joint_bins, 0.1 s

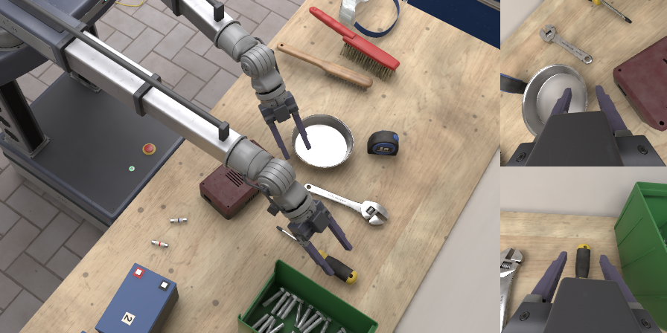R joints 2 190 202 -2 -43 3, 1018 -201 65, 74 -4 -68, -6 -100 0, 60. L joints -13 97 120 1 -50 -26, 798 -13 43, 62 -17 -77, -54 -80 -26, 44. Torso joints 638. Camera 1093 -711 1329, -25 41 -88, 83 56 3

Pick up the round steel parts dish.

128 128 128 128 128 128 191 128 128 128 128 128 128 140 128
